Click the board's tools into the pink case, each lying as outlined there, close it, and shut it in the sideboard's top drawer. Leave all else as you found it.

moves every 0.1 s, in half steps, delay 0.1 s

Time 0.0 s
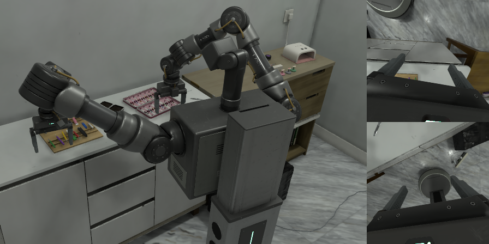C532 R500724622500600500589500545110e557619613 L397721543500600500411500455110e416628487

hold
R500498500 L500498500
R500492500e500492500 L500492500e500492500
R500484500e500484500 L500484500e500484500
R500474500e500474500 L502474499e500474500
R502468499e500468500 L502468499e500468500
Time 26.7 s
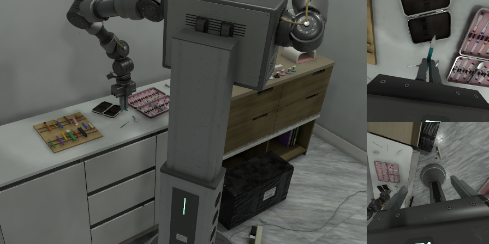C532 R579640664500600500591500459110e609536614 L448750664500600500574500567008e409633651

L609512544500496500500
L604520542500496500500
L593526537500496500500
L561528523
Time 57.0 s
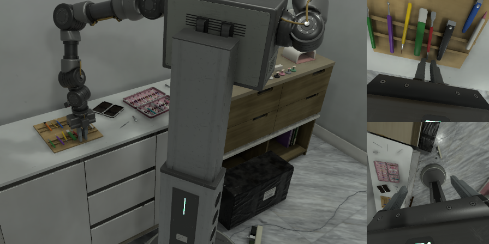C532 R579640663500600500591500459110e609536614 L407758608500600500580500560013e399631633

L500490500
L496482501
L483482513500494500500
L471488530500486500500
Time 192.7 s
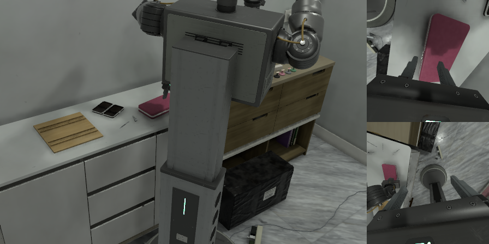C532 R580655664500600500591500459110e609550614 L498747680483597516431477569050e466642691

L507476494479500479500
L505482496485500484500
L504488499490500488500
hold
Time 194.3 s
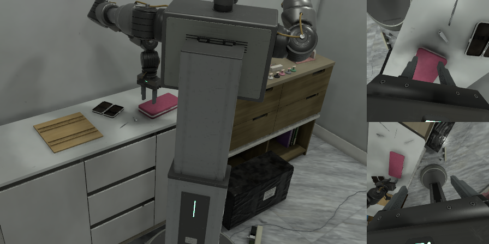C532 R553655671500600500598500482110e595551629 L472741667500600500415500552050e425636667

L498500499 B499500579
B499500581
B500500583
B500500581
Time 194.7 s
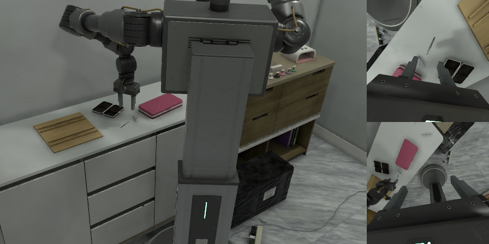C532 R526655672500600500600500505110e577550640 L447742649500600500405500531050e402636638

B499500580
B499500578
B500500574
B500500568
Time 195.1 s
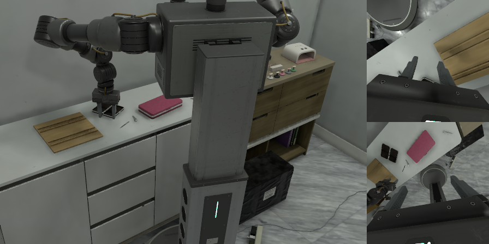C532 R500655667500600500596500528110e557550648 L429741626500600500400500508050e387636604

B500500561
B500500553
L502498501 B499500544
B499501535
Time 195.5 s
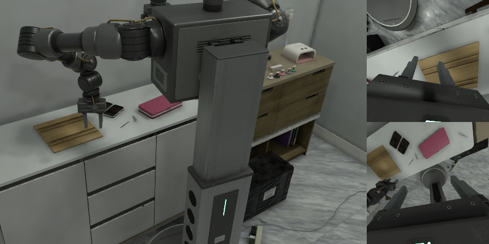C532 R481655659500600500590500544110e540550650 L419742606500600500400500490050e381636576

L502498501 B500501526
R502500501 B500501516
R503500503 L501500504
hold
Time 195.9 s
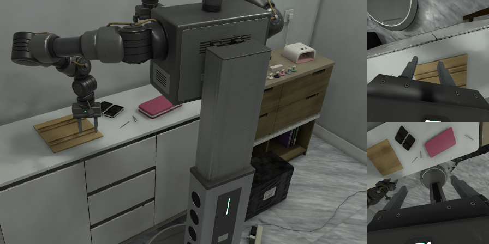C532 R475655655500600500586500550110e533550650 L416741598500600500401500484050e381636563

hold
hold
hold
hold
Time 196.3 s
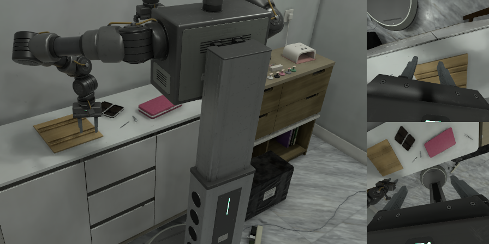C532 R476655655500600500586500550110e533550650 L416741599500600500401500484050e381636564

hold
hold
B500500500
L502500501
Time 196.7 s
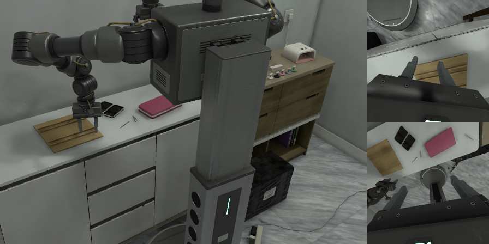C532 R475655655500600500586500550110e533550650 L416741599500600500401500484050e381636564

L507502502502504499500
L515508508505508496500
L527512513507512494500
L537516518510516491500
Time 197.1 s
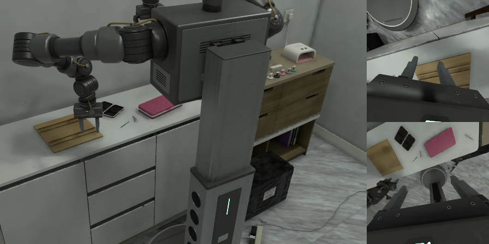C532 R475655655500600500586500550110e533550650 L418742600501600502401502487050e381637564

L549518523512522490500e507534494
L558520526516526489500e509544489
L566522530520530490500e511548488
L571522533524532489500e512548486
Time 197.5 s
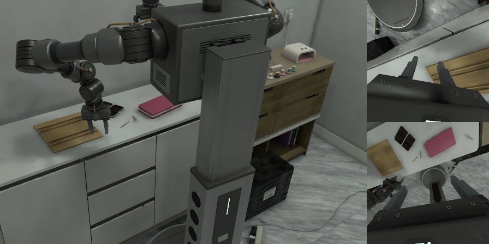C532 R476655655500600500586500550110e533550650 L428746605509599510400509503050e382643563

L576520538528532489500e514552483
L579518539531532491500e516556478
L581516540533534492500e521562473
L577510542536532495500e524564468
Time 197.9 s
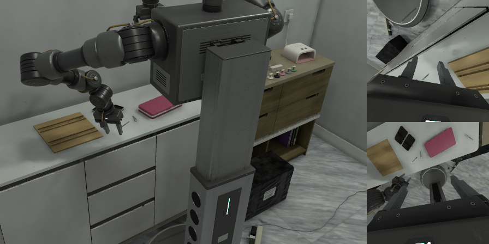C532 R475655655500600500586500550110e533550650 L443750612519595525405512528050e385653561

L572508539537530499500e527566465
L565504537539528505500e531570457
L557502535538524509500e536570452
L547502530535520512500e538568447
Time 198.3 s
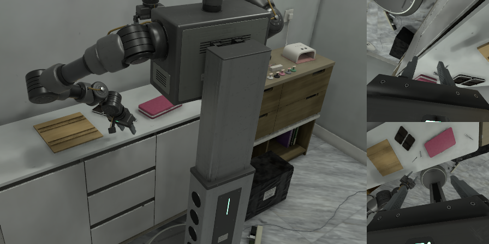C532 R475655655500600500586500550110e533550650 L457752620525587543413501549050e391666555

L536500523534516515500e541564442
L527500515532512517500e545560434
L519500507530510518500e548556429
L512498498529506519500e550552424
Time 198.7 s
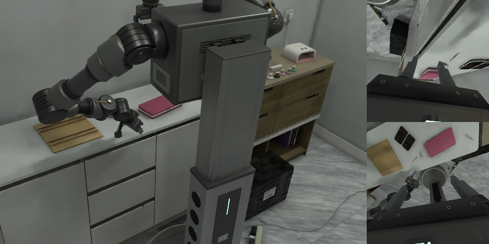C532 R475655655500600500586500550110e533550650 L464752624522578558420481556050e399679544

L503496491529504519500e551548420
L493492485527500521500e552540415
L481492479526496525500e556532414
L470490469525494528500e556524414
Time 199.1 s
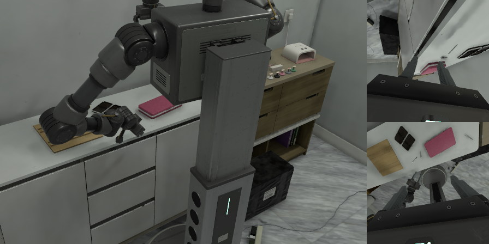C532 R475655655500600500586500550110e533550650 L464751622514569571425460553050e408688529

L456492459522490533500e554518415
L445492450517488537500e552512417
L438494439512486540500e552506422
L436494432506486542500e549500427
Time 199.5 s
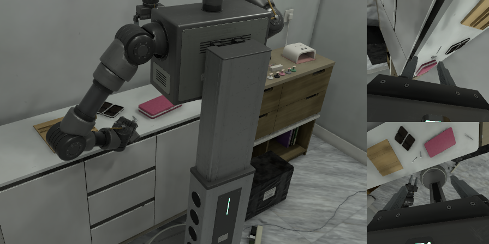C532 R476655655500600500586500550110e533550650 L455750614495560580434438543050e418691513

L436496425500484542500e546498432
L437496421496484541500e544494439
L442496424493486540500e538492447
L446494424491488538500e534490452
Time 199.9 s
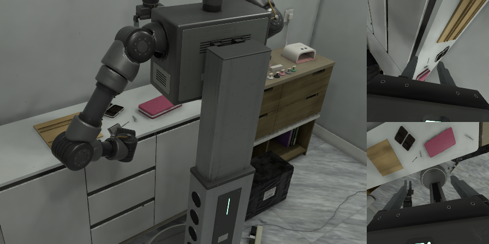C532 R476655655500600500586500550110e533550650 L443749599471556577450422538050e427690499

L455494432489488533500e530492460
L461492439489490526500e525492465
L469494451492492521500
L476494463494494516500
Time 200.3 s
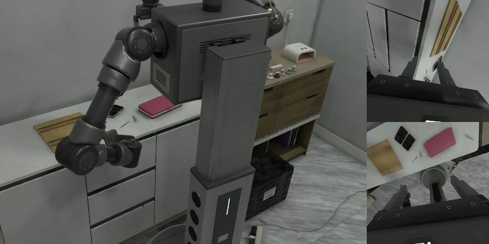C532 R476655655500600500586500550110e533550650 L434748585455554571464416541050e432688491

L487496477495496510500
L495498489497498505500
hold
hold
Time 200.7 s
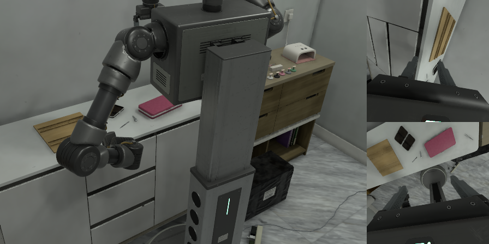C532 R476655655500600500586500550110e533550650 L432747581450553568469415543050e434687488

L499508502
L497518505
L493536511
L489552514
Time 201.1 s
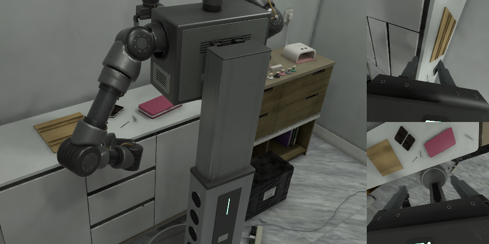C532 R476655655500600500586500550110e533550650 L431750582450553569469415543050e434688489

L487570519
L484580522
L485576521
L489564518
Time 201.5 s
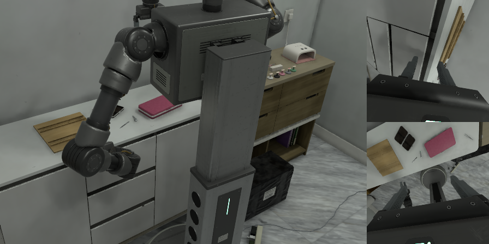C532 R475655655500600500586500550110e533550650 L428764586450552569469415542050e436692494

L493546512
L495530506498500501500
L499514502
hold
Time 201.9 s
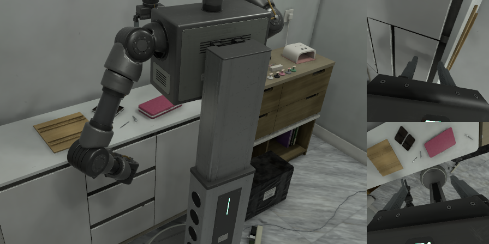C532 R476655655500600500586500550110e533550650 L427772588450553568469415543050e438696499

hold
hold
L493504506
L489512514
L482518522
